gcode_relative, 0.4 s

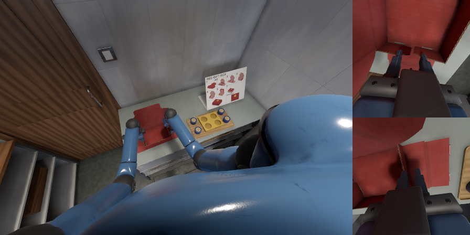R 534 -134 85, 23 1 -97, 2 -100 0, 20. L 516 95 69, 8 0 -100, -100 -1 -8, 44. Base. Camera 86 -24 898, 51 -19 -84, -35 -94 0

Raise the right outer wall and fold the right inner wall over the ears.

T1 G91 G1 X-7.5 Y-89.9 Z-13.3 A-0.4 B1.0 C0.4 S0.0
T2 G91 G1 X0.0 Y0.0 Z0.0 A0.0 B0.0 C0.0 S41.9
